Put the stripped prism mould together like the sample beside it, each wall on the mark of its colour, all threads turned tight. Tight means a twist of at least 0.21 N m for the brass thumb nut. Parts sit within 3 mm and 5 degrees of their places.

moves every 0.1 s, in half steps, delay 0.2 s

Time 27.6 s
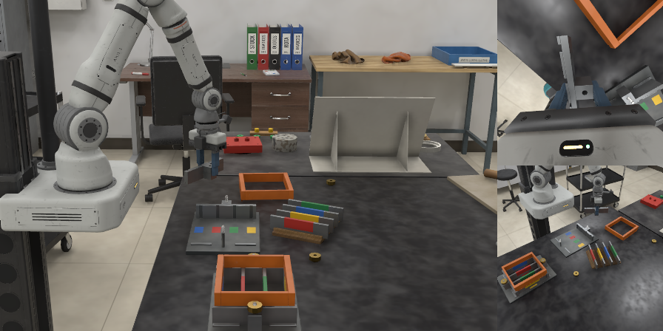C518 R471660707500600500577500436044e432520679

R521488374500546500500
R521486374500546500500
R523486376500544500500
R523488376500542500500
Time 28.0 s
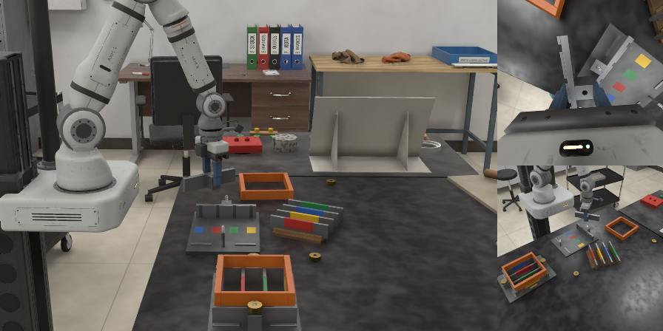C518 R475658683500600500554500416044e433518668

R524488375500542500500
R524488375498540501500
R522492379498534501500
R523498386499530498500
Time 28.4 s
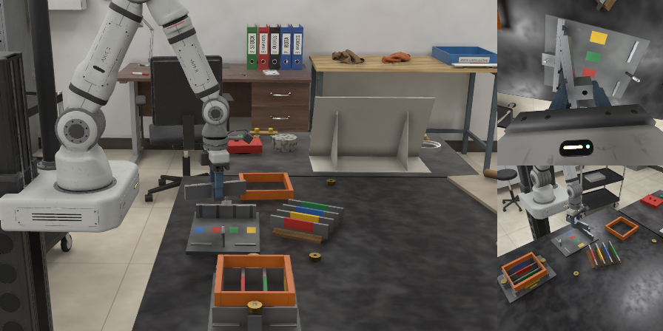C518 R480657656500600501525501403044e434517655

R518506405499524498500
R511514433500514500500
R509514463500506500500
R503504485
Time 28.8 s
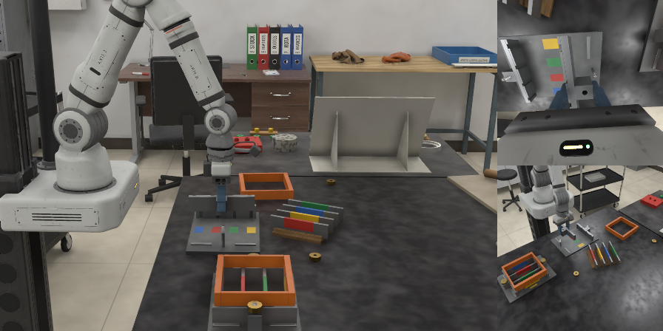C518 R484657632500600500502500400044e437520643

R500496497
hold
hold
R500498500
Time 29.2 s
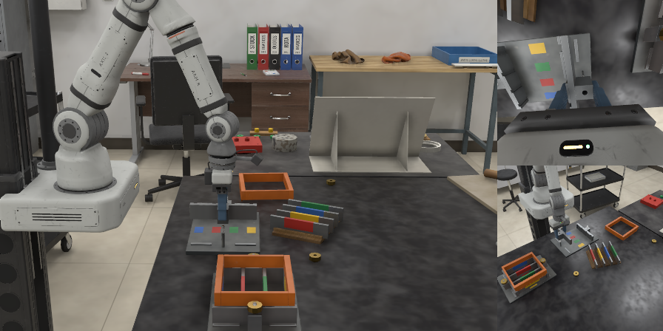C518 R485660627500600500500500400044e440521640

R498500501
R498504501
R498506501
R500506500
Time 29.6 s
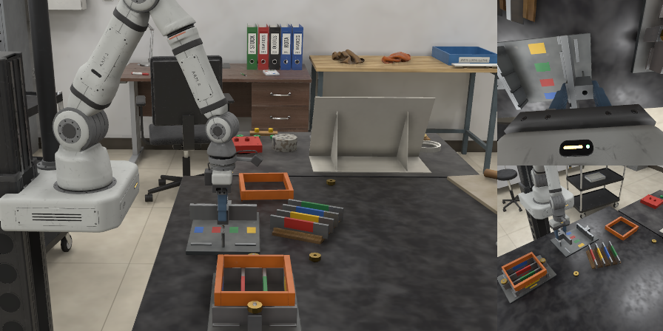C518 R485661627500600500500500400044e440522640

R500504500
R498504501
R497506500
R499506498
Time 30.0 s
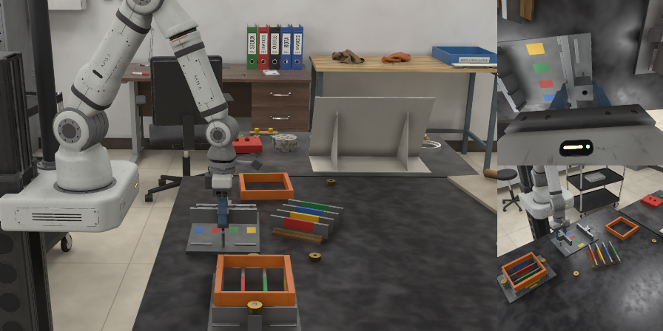C518 R485663627500600500500500400044e442523639

R500504500
R498504501
R498504501
R498502501
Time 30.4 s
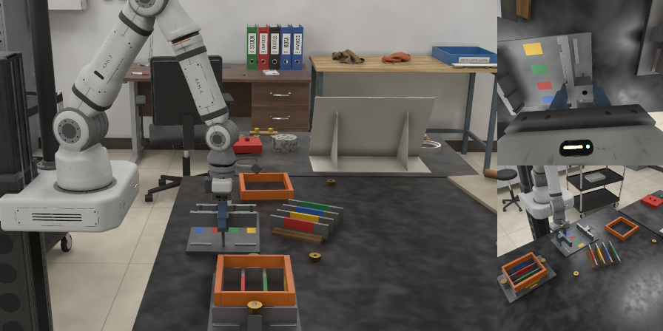C518 R485666627500600500500500400044e444524639

R500498503
R498496501
R497496500
R499496498
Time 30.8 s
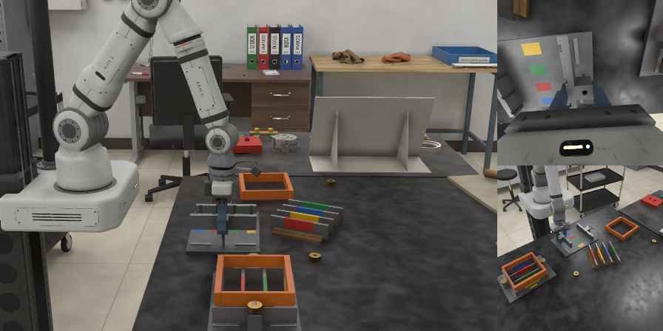C518 R485667628500600500500500400044e446525639

R500494497
hold
R503496500
R501498502
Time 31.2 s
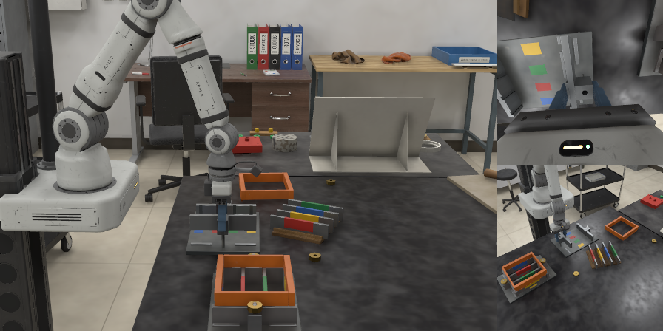C518 R485667627500600500500500400044e446525638

R498500501
R497504502
R498504501
R498504501
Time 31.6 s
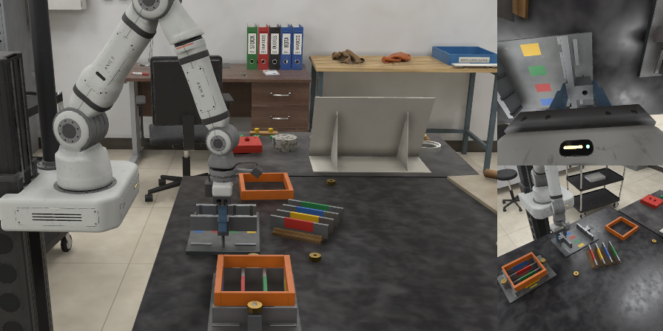C518 R485668627500600500500500400044e446526638

R500504500
R498506501
R500506500
R498506501
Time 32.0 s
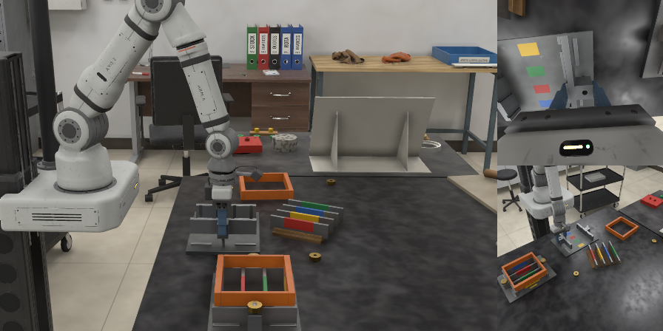C518 R485671628500600500500500400044e448527638

R498504501
R498504501
R500504500
R500506500
